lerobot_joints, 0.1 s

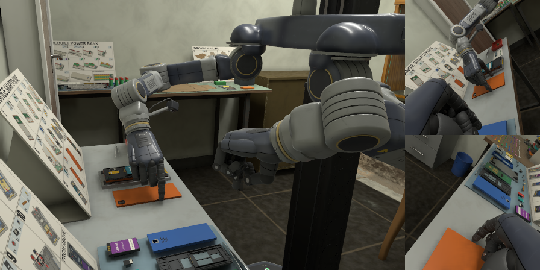R joints 21 78 -90 81 104 -60 -36, 442 52 19, -11 0 -99, -1 100 0, 50, tips 15 2 125, 15 92 126, 6 44 74, -10 40 66, -21 39 60. L joints 94 69 -69 98 124 -89 -62, 367 314 138, 12 -32 -94, -33 88 -34, 0, tips 21 -44 80, 17 -48 124, 6 -44 75, -10 -40 66, -22 -39 60. Torso joints 467. Base. Camera 611 757 380, -36 -88 -30, -93 36 3
{"right_j1.pos": 21.0, "right_j2.pos": 78.4, "right_j3.pos": -89.6, "right_j4.pos": 81.4, "right_j5.pos": 104.2, "right_j6.pos": -60.0, "right_j7.pos": -35.6, "right_grip.pos": 53, "right_thumb_x.pos": 14.7, "right_thumb_y.pos": 2.1, "right_thumb_z.pos": 124.5, "right_index_x.pos": 14.9, "right_index_y.pos": 91.6, "right_index_z.pos": 125.6, "right_middle_x.pos": 6.2, "right_middle_y.pos": 43.5, "right_middle_z.pos": 74.2, "right_ring_x.pos": -9.7, "right_ring_y.pos": 40.1, "right_ring_z.pos": 66.3, "right_little_x.pos": -21.2, "right_little_y.pos": 39.3, "right_little_z.pos": 59.5, "left_j1.pos": 94.2, "left_j2.pos": 69.3, "left_j3.pos": -68.9, "left_j4.pos": 98.5, "left_j5.pos": 124.2, "left_j6.pos": -88.9, "left_j7.pos": -62.2, "left_grip.pos": 0, "left_thumb_x.pos": 21.3, "left_thumb_y.pos": -43.9, "left_thumb_z.pos": 80.5, "left_index_x.pos": 17.2, "left_index_y.pos": -47.6, "left_index_z.pos": 124.4, "left_middle_x.pos": 6.0, "left_middle_y.pos": -43.5, "left_middle_z.pos": 74.7, "left_ring_x.pos": -10.2, "left_ring_y.pos": -40.2, "left_ring_z.pos": 66.0, "left_little_x.pos": -22.3, "left_little_y.pos": -38.7, "left_little_z.pos": 59.9, "t1.pos": 466.6, "forward.pos": 0.0, "left.pos": 0.0, "turn_left.pos": 0.0}

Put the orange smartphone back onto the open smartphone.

{"right_j1.pos": 20.9, "right_j2.pos": 77.6, "right_j3.pos": -89.9, "right_j4.pos": 81.0, "right_j5.pos": 103.7, "right_j6.pos": -59.5, "right_j7.pos": -36.0, "right_grip.pos": 53, "right_thumb_x.pos": 15.4, "right_thumb_y.pos": 2.4, "right_thumb_z.pos": 124.4, "right_index_x.pos": 14.9, "right_index_y.pos": 91.8, "right_index_z.pos": 125.6, "right_middle_x.pos": 6.2, "right_middle_y.pos": 43.7, "right_middle_z.pos": 73.9, "right_ring_x.pos": -9.7, "right_ring_y.pos": 40.1, "right_ring_z.pos": 66.4, "right_little_x.pos": -21.0, "right_little_y.pos": 39.3, "right_little_z.pos": 59.6, "left_j1.pos": 94.2, "left_j2.pos": 69.3, "left_j3.pos": -68.9, "left_j4.pos": 98.5, "left_j5.pos": 124.2, "left_j6.pos": -88.9, "left_j7.pos": -62.3, "left_grip.pos": 0, "left_thumb_x.pos": 21.3, "left_thumb_y.pos": -44.0, "left_thumb_z.pos": 80.5, "left_index_x.pos": 16.7, "left_index_y.pos": -47.7, "left_index_z.pos": 124.4, "left_middle_x.pos": 6.0, "left_middle_y.pos": -43.5, "left_middle_z.pos": 74.6, "left_ring_x.pos": -10.3, "left_ring_y.pos": -39.5, "left_ring_z.pos": 66.5, "left_little_x.pos": -22.6, "left_little_y.pos": -38.1, "left_little_z.pos": 60.4, "t1.pos": 466.6, "forward.pos": 0.0, "left.pos": 0.0, "turn_left.pos": 0.0}
